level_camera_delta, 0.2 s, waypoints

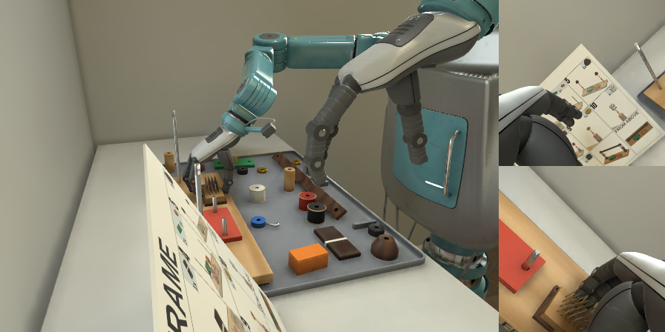R -85 336 708, 0 100 2, -96 0 -28, 41, tips 15 17 124, 21 73 125, 4 73 125. L 117 128 336, 0 100 0, 96 0 28, 96, tips 15 12 123, 21 -106 124, 4 -106 125. Base. Camera 384, 0 37 93, 100 1 0

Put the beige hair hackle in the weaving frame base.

R502483497500499500521t500488500i500514500m500514500 L500500500 B500500500
